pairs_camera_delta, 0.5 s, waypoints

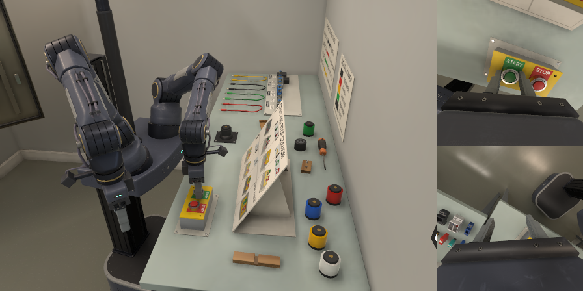R -242 176 822, 4 85 52, -46 -45 76, 67. L -66 149 1098, 4 85 53, 6 52 -85, 36. Base. Camera 769, -4 -85 -52

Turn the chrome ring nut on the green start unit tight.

R: position x=+0 y=+0 z=+0 | L: position x=+0 y=+0 z=+0 rotation rx=+0.1 ry=-0.1 rz=+0.0 grip=+11
